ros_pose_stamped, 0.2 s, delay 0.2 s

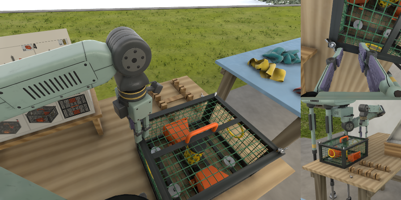R 475 -98 189, 1 -1 -100, -97 -24 0, 37. Base. Head -24 44. Camera 231 -33 551, 66 -29 -69, -41 -91 0
pose: {position: {x: 0.4747, y: -0.0983, z: 0.1889}, orientation: {x: 0.788, y: -0.616, z: 0.004, w: 0.001}}
gripper: {position: 0.0374}
base: {forward: 0.0000, left: 0.0000, turn_left: 0.000}
head: {pan: -0.420, tilt: 0.766}

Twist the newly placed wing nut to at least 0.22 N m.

pose: {position: {x: 0.5164, y: -0.1106, z: 0.1883}, orientation: {x: 0.826, y: -0.563, z: 0.000, w: 0.000}}
gripper: {position: 0.0377}
base: {forward: -0.0001, left: 0.0000, turn_left: 0.000}
head: {pan: -0.422, tilt: 0.766}
